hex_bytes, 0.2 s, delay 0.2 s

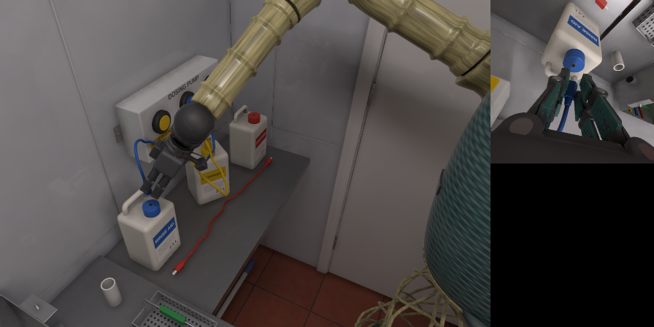R -231 610 670, -52 85 6, -18 -4 -98, 19. Camera 898, 0 63 78, 100 0 0

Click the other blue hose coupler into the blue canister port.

8008038008008007FFFFF
